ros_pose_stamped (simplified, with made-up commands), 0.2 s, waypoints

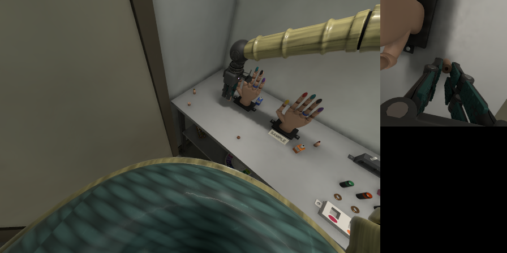R 721 71 842, 0 0 -100, -93 38 0, 16. Camera 115 29 1367, 51 23 -83, 41 -91 0
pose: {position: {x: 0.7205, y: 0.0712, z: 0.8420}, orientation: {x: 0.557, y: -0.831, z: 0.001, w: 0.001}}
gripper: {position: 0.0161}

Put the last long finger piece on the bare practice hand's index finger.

pose: {position: {x: 0.7307, y: 0.0732, z: 0.8918}, orientation: {x: 0.556, y: -0.831, z: 0.001, w: 0.003}}
gripper: {position: 0.0000}
